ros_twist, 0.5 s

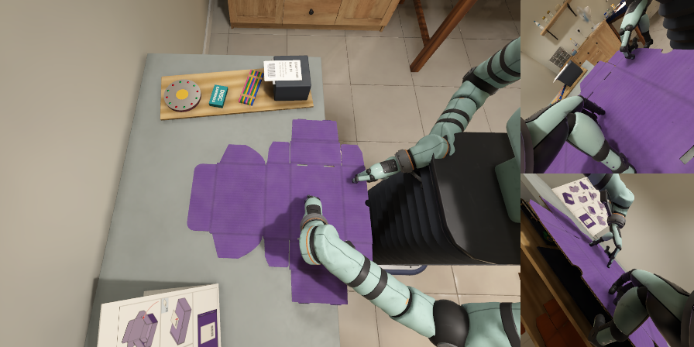R 295 -68 795, 37 8 -93, 90 20 38, 25, tips 13 13 91, 13 65 92, 5 37 62. L 454 34 810, 0 0 -100, 2 100 0, 62, tips 12 11 103, 12 -89 104, 5 -37 62. Base. Camera 592 174 1533, 1 -33 -94, -100 -2 0

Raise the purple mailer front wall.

right_twist: {linear: {x: 0.059, y: -0.001, z: 0.077}, angular: {x: -0.03, y: 0.14, z: 0.00}}
right_gripper: {position: 0.026}
right_thumb: {thumb_x: 0.000, thumb_y: 0.000, thumb_z: 0.000}
right_index: {index_x: 0.000, index_y: 0.000, index_z: 0.000}
right_middle: {middle_x: 0.000, middle_y: 0.000, middle_z: 0.000}
left_twist: {linear: {x: 0.001, y: 0.000, z: 0.000}, angular: {x: 0.00, y: 0.00, z: 0.00}}
left_gripper: {position: 0.061}
left_thumb: {thumb_x: 0.003, thumb_y: -0.001, thumb_z: 0.001}
left_index: {index_x: 0.000, index_y: 0.000, index_z: 0.000}
left_middle: {middle_x: 0.000, middle_y: 0.000, middle_z: 0.000}
cmd_vel: {linear: {x: 0.000, y: 0.000}, angular: {z: 0.000}}
